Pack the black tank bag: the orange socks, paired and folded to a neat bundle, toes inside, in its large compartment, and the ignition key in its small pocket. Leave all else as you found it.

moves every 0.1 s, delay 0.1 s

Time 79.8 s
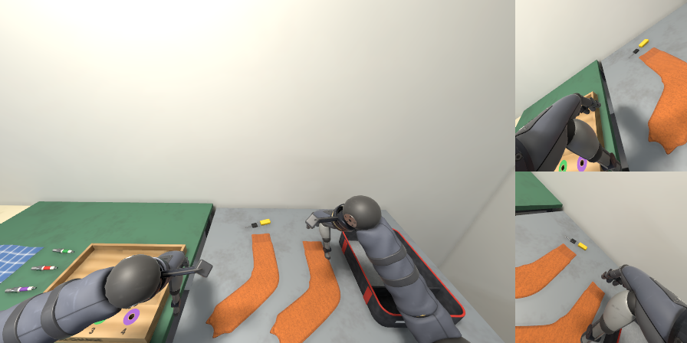C529 R548619348500600500482500598096t515488623i521606624m504606625r487607622l472604602e592623280 L451624316500600500518500402096t515512623i521394624m504394625r487393622l472396602e381593262 E490528

hold
B500500494
B500500480
R501500500 L501500500 B500500462
B500500447
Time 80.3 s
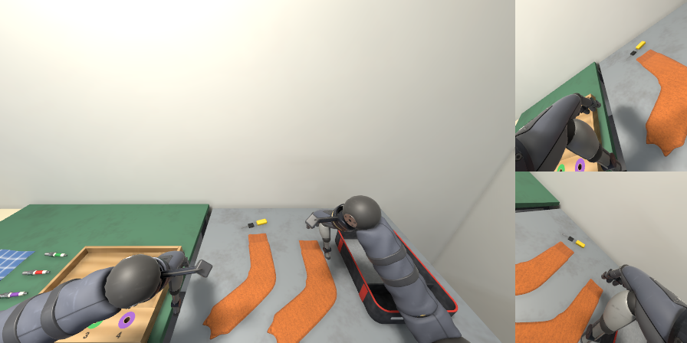C529 R548618348500600500482500598096t515488623i521606624m504606625r487607622l472604602e593623280 L451624316500600500518500402096t515512623i521394624m504394625r487393622l472396602e382593262 E490528

R503500500 B500500439
R502500499 L502500500 B500500439
B500500447
L499499500 B500500461
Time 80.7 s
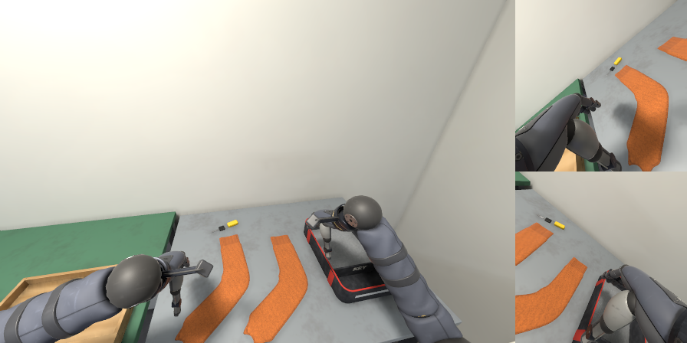C529 R548619348500600500482500598096t515488623i521606624m504606625r487607622l472604602e591623281 L451624316500600500518500402096t515512623i521394624m504394625r487393622l472396602e380593259 E490528

B500500479
R498500500 L498500500
R497500501 L498501499
hold
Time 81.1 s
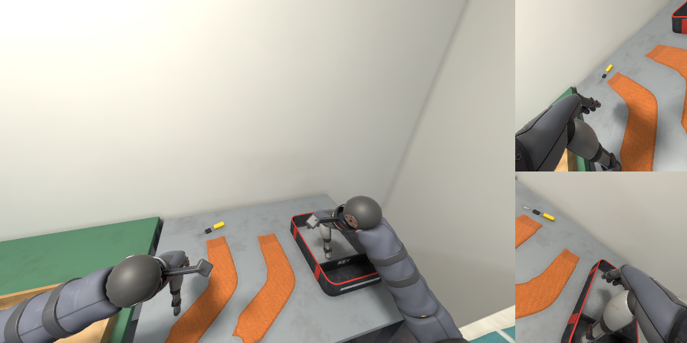C529 R548619348500600500482500598096t515488623i521606624m504606625r487607622l472604602e592623280 L451624316500600500518500402096t515512623i521394624m504394625r487393622l472396602e382593262 E490528

hold
hold
E499503
E497521
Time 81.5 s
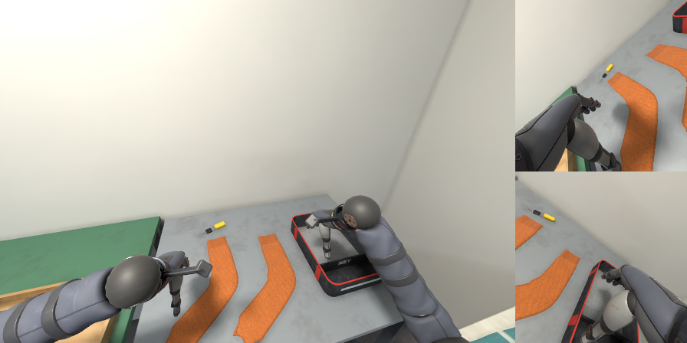C529 R548619348500600500482500598096t515488623i521606624m504606625r487607622l472604602e592623280 L451624316500600500518500402096t515512623i521394624m504394625r487393622l472396602e381593262 E489529

E492550
E487579
E485592
E486583
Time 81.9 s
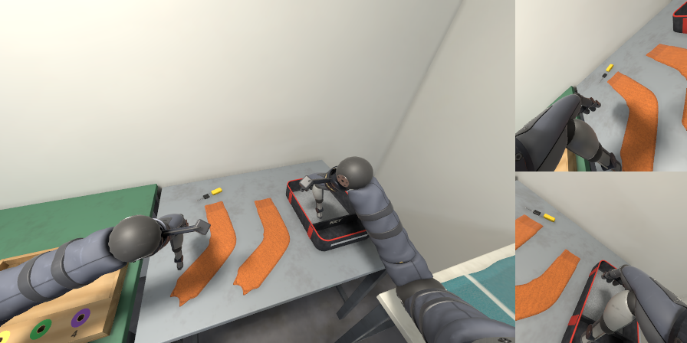C545 R542612352500600500478500597096t515488623i521606624m504606625r487607622l472604602e590616285 L447617315500600500523500403096t515512623i521394624m504394625r487393622l472396602e380586258 E487544

E491555
hold
hold
hold
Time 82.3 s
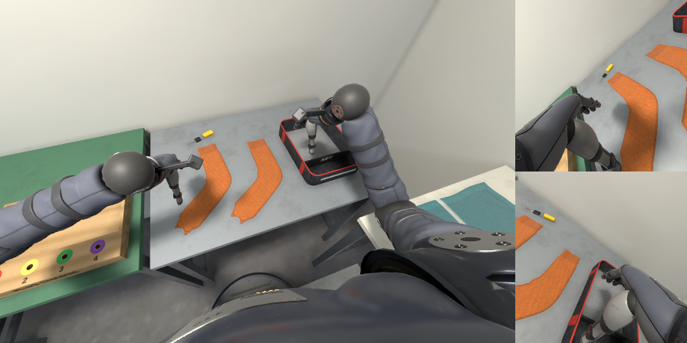C555 R538607355500600500475500597096t515488623i521606624m504606625r487607622l472604602e588612290 L444613316500600500525500403096t515512623i521394624m504394625r487393622l472396602e379582257 E485555

hold
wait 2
R495502505t500504501i500496501m500496500r500496500l500497502 L507502499500504500500t500496501i500504501m500504500r500504500l500503502
R489506511500499500500t500512501i500488501m500488500r500488500l500491505 L515506497500510500500t500489501i500512501m500512500r500512500l500509505
R479511519500498500500t500510501i500487501m500488500r500488500 L527511494500517500500i500513501m500512500r500512500
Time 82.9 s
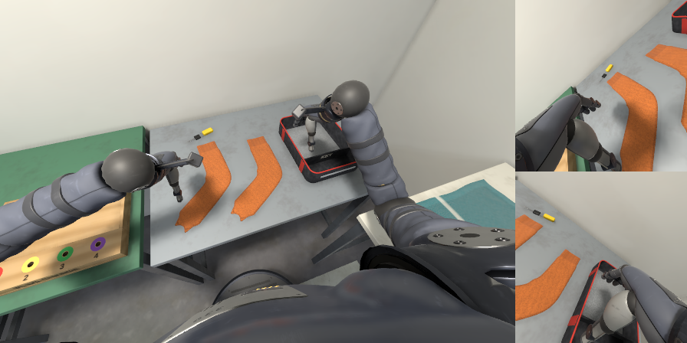C556 R537608357500600500475500597096t515490624i521603625m504604625r488604622l472603603e586611292 L446613316500600500521500402096t515510624i521397625m504396625r488396622l472397603e380582258 E485555

R471515526500498500500t500513500i500489500m500488500r500489500l501491504 L538515493499524500500t500487500i500511500m500512500r500512500l501509504
R466519532500498500500t500512500i500489500m500488500r500488500l501490503 L546517491499529500500t500488500i500511500m500512500r500512500l501510503
R462521536500497500500t500512500i500489500m500488500r500488500l501490502 L549519491500530500500t500487500i500511500m500512500r500512500l500510502
R461521537500497500500t500512500i500489500m500488500r500488500l500488501 L545518491500527500500t500487500i500511500m500512500r500512500l500512501e514508513
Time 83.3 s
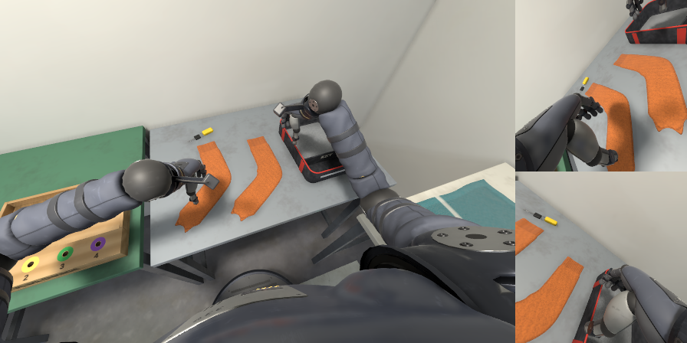C556 R524615369500600499471501596065t515507624i521586626m504587625r488587622l473589609e575611299 L463620312499600499485499401065t515493624i521414626m504413625r488413622l473411609e385587262 E485555

R462521536500497500500t500504500i500499500m500499500r500495500l500495500 L536517493500523500500t500496500i500501500m500501500r500505500l500505500
R466520532500497500500t501514498i500494499m500497499r500495500l500495500 L525515495500516499500t501486498i500506499m500503499r500505500l500505500
R472518526t500503500i500497500m500496500 L516513497499510499500t500497500i500503500m500504500
R480516518501499501500t500502500i500497500m500498500 L510512498500507500500t500491499i500507499m500505499
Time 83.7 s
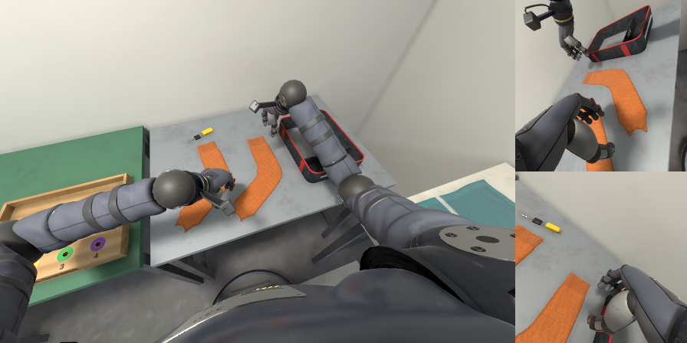C556 R509623383501600498467502594045t516519624i521578625m504580625r488579622l473580609e562608305 L477627309499600499456499410045t516481624i521422625m504420625r488422622l472420609e390589265 E485555

R487515511501499501500t500512498i500492499m500494499 L507512498500505500500t499504500i500501500m500502500
R492514508t500498500i500499500m500498500 L507511498500504499500t499503500m500501500
R494514506i500501500m500499500 L507511498500504500500
R494514506 L507512498500504500500t500502501
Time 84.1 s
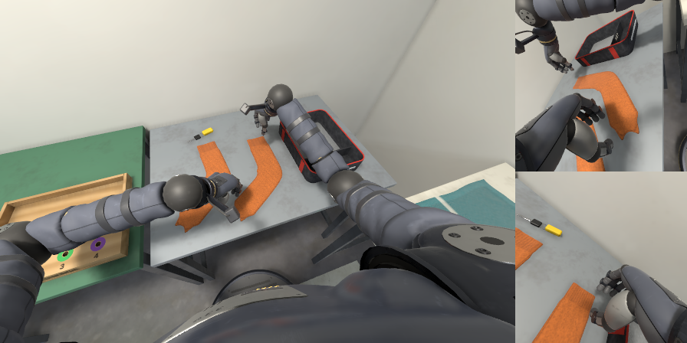C556 R504630388500600498466502594037t515523624i521574625m504575625r488577622l473579609e558607306 L480632309499600499449499414043t515482624i521424625m504423625r488423622l472421609e391592265 E485555

R494514506500499500500 L507511499500504500500
R494513506 L507511499500504500500
R494513505 L507512498500504500500
R494512505 L507511498500504500500
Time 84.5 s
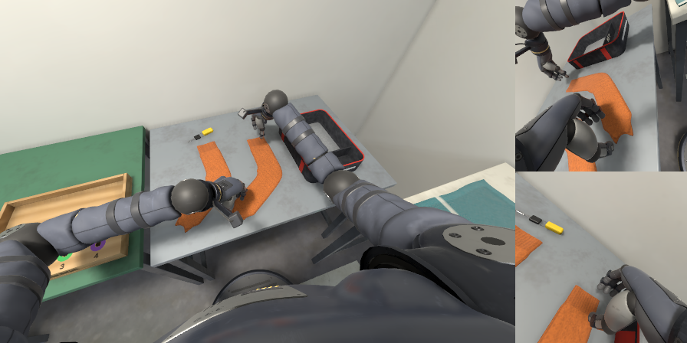C556 R502635390500600498465502594044t515517624i521576625m504576625r488577622l473579609e556607306 L483636308499600499445498417044t515483625i521424625m504424625r488423622l472421609e392593265 E485555

R495511504 L506509499500504500500
R496508503 L504506500
R498505502 L502504499500502500500
L501502499
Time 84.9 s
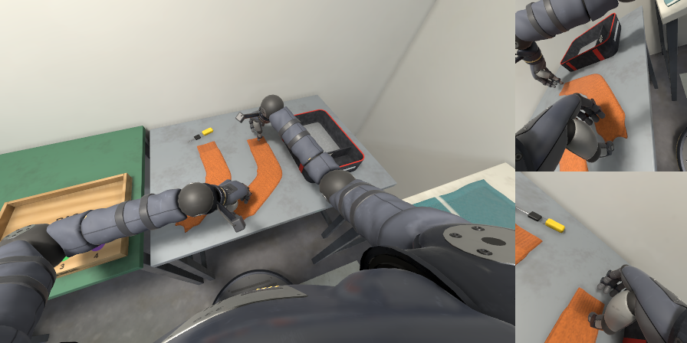C556 R499640392500600498465502594044t515517624i521576625m504576625r488577622l473579609e554607306 L485640308499600499440498420044t515483625i521424625m504424625r488423622l472421609e394595265 E485555

hold
R500500500
hold
R500501500 L500500500
R500503500 L500503500500500499500
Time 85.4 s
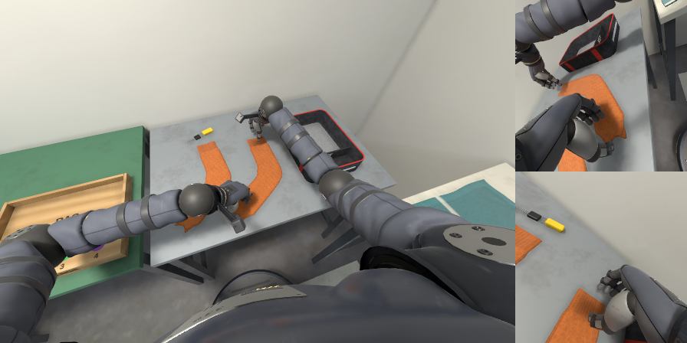C556 R499641393500600498465502594044t515517624i521576625m504576625r488577622l473579609e553607307 L486641308498600499440498420044t515483625i521424625m504424625r488423622l472421609e394595265 E485555

R500508500 L500508500501500499500
R501514500499499499500 L499513500502500498500
R501517500 L499516500502500498500e497505492
R501515500499500500500 L500516501502500498500
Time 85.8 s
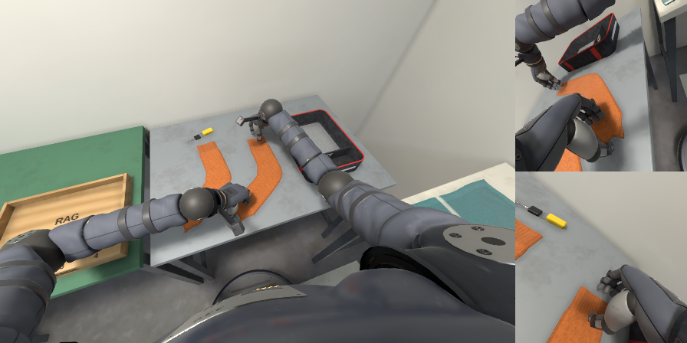C556 R499646393501600497464503593044t515517624i521576625m504576625r488577622l473579609e553608306 L486646308501600501439501420044t515483625i521424625m504424625r488423622l472421609e393597262 E485555

R501512500499500500500t500504500i500496500m500496500r500496500l500497500 L501512501502500498500t500495499i500504500m500504500r500504500l500504500
R501507499t500505500i500495500r500495500l500496500 L501507501t500494499r500505500l500505500
R501503497m500496500r500495500l500496500 L501503502t500495500i500504500m500504500r500505500l500505500
R502503497t500504500i500495500m500496500r500495500l500496500 L502503503501500500500t500496500i500504500m500504500r500505500l500505500
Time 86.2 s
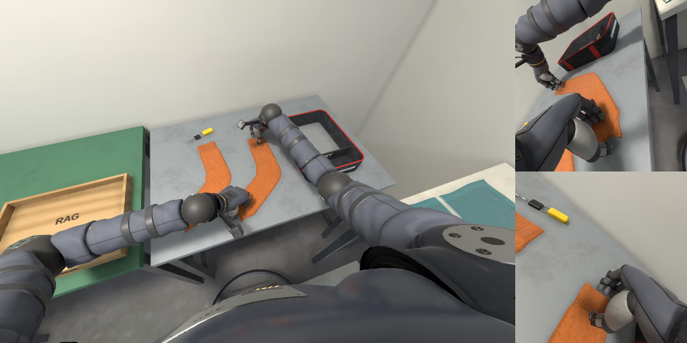C555 R500649393501600497464503593036t515521624i521573625m504573625r488572622l473575609e553608306 L486649309503600503439504420038t515481624i521428625m504428625r488428622l472426609e394599262 E485555

R502503497t500503500i500495500m500496500r500495500l500496500 L502503504i500504500m500504500r500505500l500505500
R502503497499500499500t500503500i500495500m500496500r500495500l500495500 L502503504501500499500t500495500i500504500m500504500r500505500l500505500
R502503497t500503500i500495500m500496500r500495500l500495500 L502503503i500504500m500504500r500505500l500505500
R502503496t500503500i500495500m500496500r500495500l500495500 L502503503t500494500i500504500m500504500r500505500l500505500
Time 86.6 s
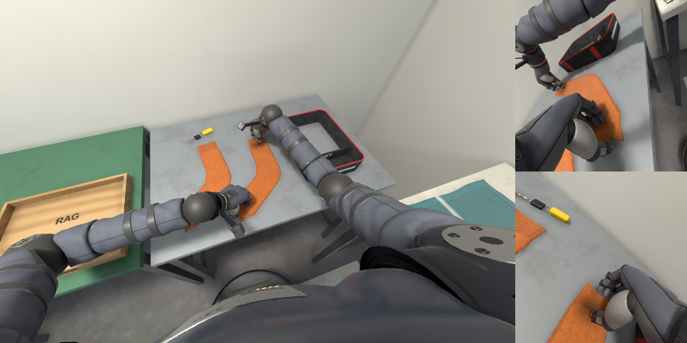C555 R500649392501600497464503593028t515525624i521568625m504568625r488566622l473570609e553609305 L487648310503600504439505421032t514480625i521433625m504433625r488434622l472432609e394599262 E485555

R502504496t500503500i500495500m500496500r500495500l500495500 L502503504t501494500i500504500m500504500r500505500l500505500
R502504497t500503500i500495500m500496500r500495500l500495500 L502503504501500500500t501493500i500504500m500504500r500505500l500506500
R503503497498500499500t500504500i500494500m500496500r500495500l500495500 L502503504t501493499i500504500m500504500r500505500l500506500
R503504496i500494500m500496500r500494500l500495500 L502504503501500499500t500493499i500504500m500504500r500505500l500506500
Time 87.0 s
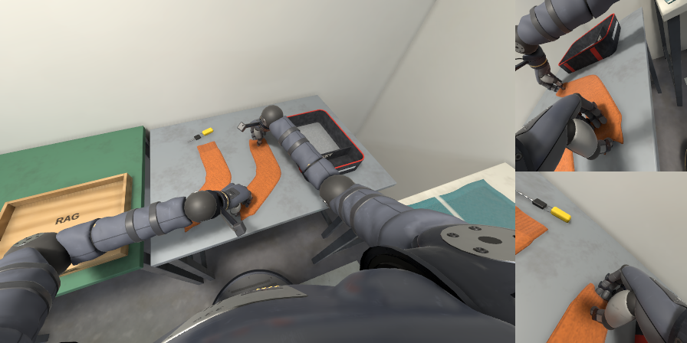C555 R501648390502600496464504593019t516529624i521563626m504563625r488560622l472563609e554610304 L488648311503600504439505421024t515476625i521438625m504438625r488440622l472439609e395599263 E485555

R502504496t499504500i500494499m500496500r500494500l500495500 L502504503t500493499i500504500m500504500r500505500l501506500
R502504496t499504500i500494499m500495500r500494500l500495500 L502503503t500495500i500504500m500504500r500505500l501506500
R502503496t500504500i500495500m500495500r500494500l500495500 L502503503t500495500i500504500m500504500r500505500l500506500
Rt500503500i500496500m500495500r500494500l500494500 L502503503501500499500t500495500i500505500m500504500r500506500l500506500
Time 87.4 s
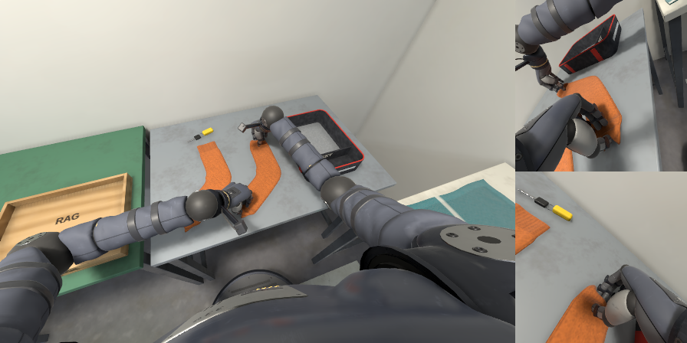C555 R501649389502600496464505593008t515534624i521556625m504558625r488554622l472558609e555610304 L489648312504600505439506421015t515472624i521442625m504442625r488446622l473446609e396599263 E485555

R501503498t500503500i500496500m500495500r500494500l500494500 Lt500494500i500505500m500504500r500506500l500505500
Rt500503501i500495500m500495500l500494500 Lt500494500i500505500m500504500r500505500
Rt500504501i500495500m500495500 L500503501t500493500i500505500m500504500
R501502500t500505500i500494499m500495500 L500502501t500493500i500505499m500505500
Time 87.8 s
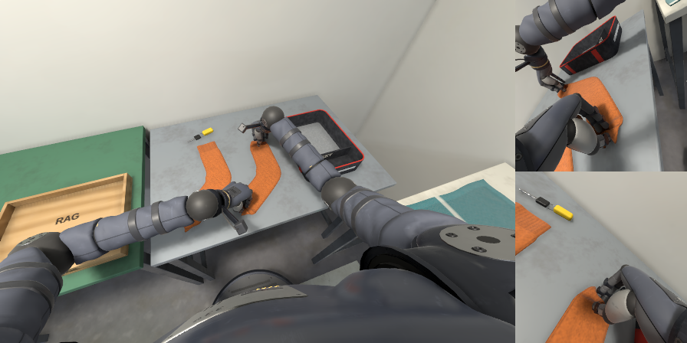C555 R501648388502600496464505593000t515537625i521552626m504552626r487547622l472550610e555611304 L489648313505600506439507421004t515467625i521448626m504447625r488453622l472451610e396600263 E485555

R500499500t500507499i500494498m500495499 L500498501499500501500t500493500i500505499m500505500
R500491500500500500500t500507499i500496499m500498499 L499490501498500502500t500492500m500505500
R499481500501500501500t500511497i499493498m500497498 L499481501498500502500t501491499
R498474500502500501500t501518494i498490496m500495497 L498474501497500502500t501491499
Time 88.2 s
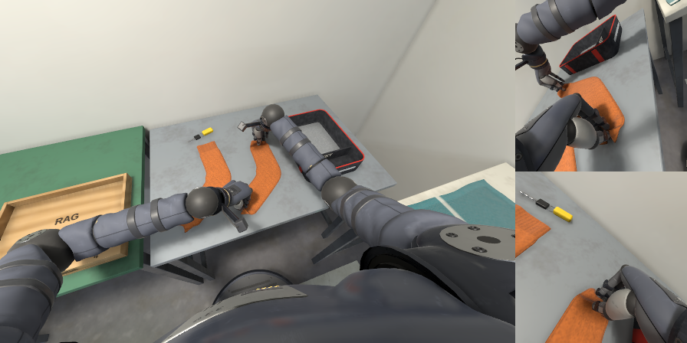C556 R501644388501600496464504593000t515538626i522551626m504550626r488547622l472549609e556610303 L488644312503600503439504421000t514463626i521450626m504451626r488453622l472451609e396597265 E485555

R498472500t502521492i498487495m501494497 L498472500496500503500t501488496i499505498m500504498
R499477500501500500500t502521492 L499477501t502482494i499509497m500506497
R499485500 L499485501498500502500t503477491i499512495m501507496e500488510
R499493500 L499493500
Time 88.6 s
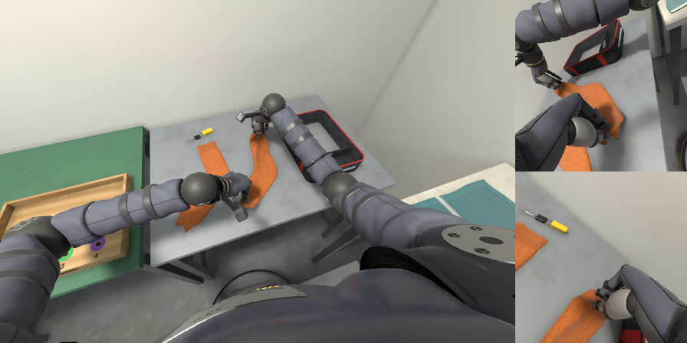C556 R500635388501600498464503593000t515539625i522551626m504550626r488547622l472549609e556608305 L488635313500600499439499421000t515462626i522450626m503451626r488453622l472451609e396592270 E485555

Li498512495
hold
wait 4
R496495499 L496495500
R489489498501500501500 L491489498
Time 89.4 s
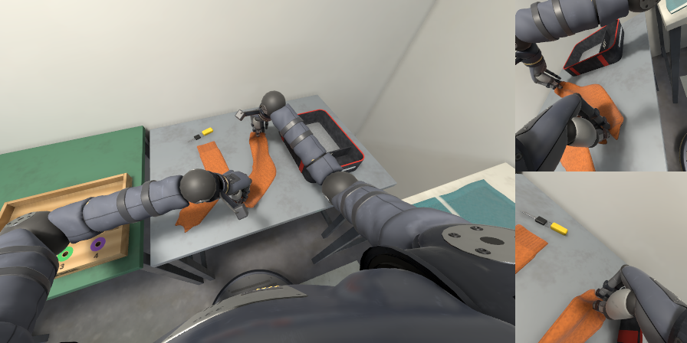C556 R500634388501600498464503593000t515539625i522551626m505550626r488547622l472549609e555608306 L488634312499600499439498421000t515461626i523450626m504451626r488453622l472451609e395591270 E485555

R479482496e492493507 L483482496
R471477494502500500500e492488511 L476479494498499501500
R463478491504498501500e493487511 L470479491496498502500
R459484487507497503500e493492506 L468484488494497504500
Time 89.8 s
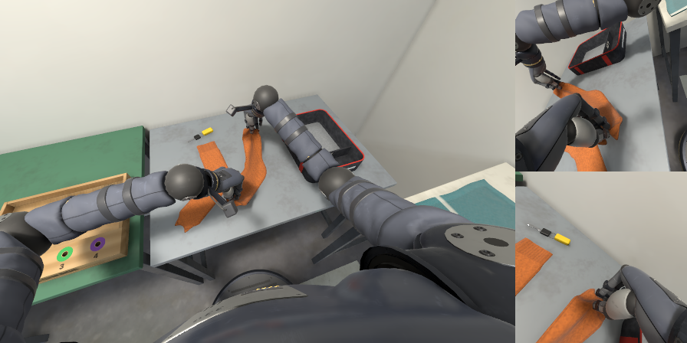C556 R490626386500600500464500593000t515539625i522551626m505550626r488547622l472549609e552603310 L479626311498600497440497420000t515461626i523450626m504451626r488453622l472451609e388584267 E485555

R457492485509496505500e490502498 L467492487492495506500
R456499484511495505500e486509491 L468500487490495507500
R459508487510496505500 L469508489490496507500
R464514491509497505500 L471514493491497506500
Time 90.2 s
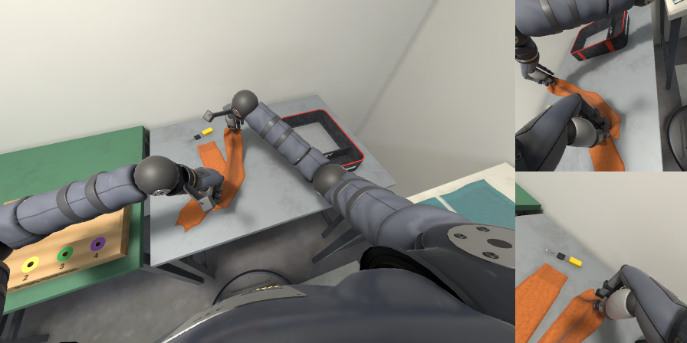C556 R471624380494599514459485590000t515539625i522551626m505550626r488547622l472549609e546606307 L465624305491598485446482418000t515461626i523450626m504451626r488453622l472451609e381579262 E485555

R471520496508498504500 L474520497493498505500
R475523500507499503500 L476524499494499504500
R477526501505500503500 L477526501495500503500
R477526501505500503500 L477526502495500503500
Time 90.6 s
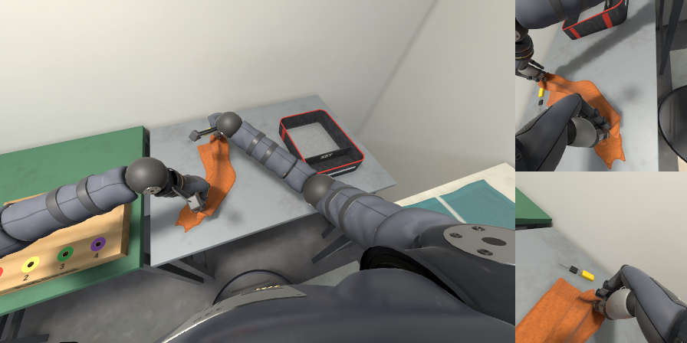C556 R458633380488596524458473587000t515539625i522551626m505550626r488547622l472549609e540610302 L453633303484595474450470419000t515461626i523450626m504451626r488453622l472451609e378579256 E485555

R477525501505500502500 L478525501495500503500
R479523501505500502500t502520492r500501500 L480522501496500503500i497511496l500499500
R485517501504500502500t501511495i499497498m499502499r499508501l498506501e490500497 L484517501497500502500t501488495i498502499m500499498r499493501l499494501
R490511500503500502500t500492499i500512501m499514500r499523503l498516501e496498501 L489512500498500501500t501507499i500486502m499487500r499481501l497481501
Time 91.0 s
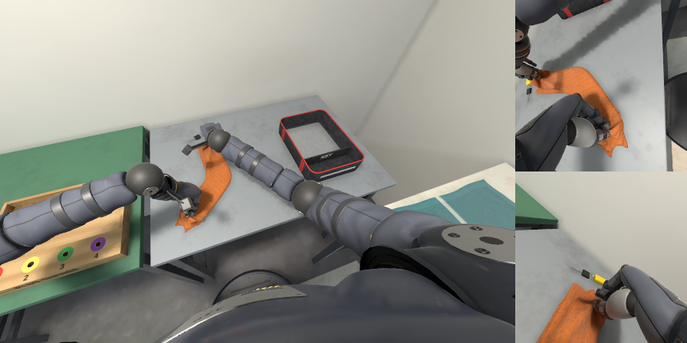C556 R450642380485594530459467585000t515539625i522551626m505550626r488547622l472549609e534610300 L445642303481593469451463421000t515461626i522450626m504451626r488453622l472451609e377581254 E485555

R495505501t500480500i500524500m500526502r499524501l500526500e499497503 Lt501520500i500475501m500477500r499474500l499475500
Rt501477500i499524500m500520500r500522500l501520499e501497504 L499501500500500501500t501524500i500475500m500480500r500481500l501482499
R500499501t500484500i499515499m500512499r501510497 L499499499t500516499i499484498r501492499l501490499
Rt500494500i500506499m500505499r501505498l502506499 Li500492498m500493499r501494499l502493499
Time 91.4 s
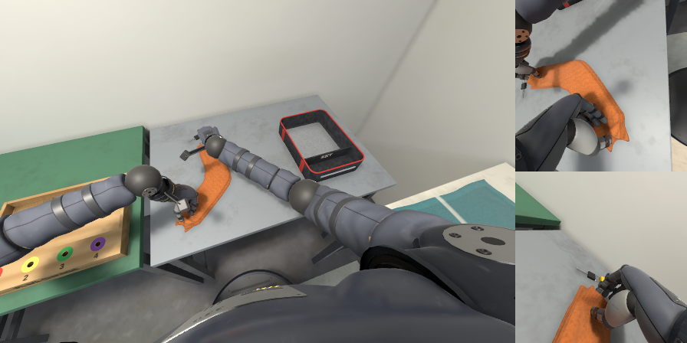C556 R447645381484593533459464584038t515520625i521573626m504573626r486574623l471574610e533609301 L442645303480592467452461422037t515480625i521429626m504429626r487428623l471427610e376581252 E485555

R499499502 L499499498
R499498503l501503500 L499498497
R500494504498500499500 L498497496502500499500l500499500
R501490505495500498500e499486513 L497497495504500497500
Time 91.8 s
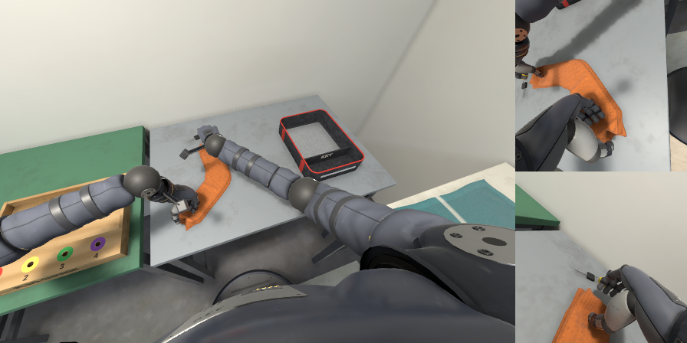C556 R447644382484593532459464584044t515517625i521576625m504576626r487577622l473579609e532608302 L442644302480592467452461421044t515483624i521424625m504424625r487423622l473421609e375580251 E485555

R503483507492500496500e499478520 L496496493508500495500
R505479507489500494500e496475520 L495494492511500493500
R504481506490500495500e494478516 L496494493513500492500
R502485504492500496500 L497495496513500492500
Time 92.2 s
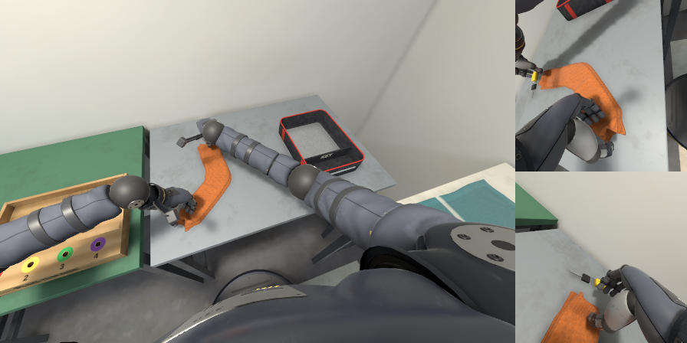C556 R448637384490597520457478588044t515517625i521576625m504576626r487577622l473579609e531598310 L440643300487597480449476417045t515483624i521423625m504424625r487423622l472421609e370578239 E485555

R502492502 L500497498512500492500
R501496501 L501498501510500494500
L501499502507500496500
L501500502504500497500
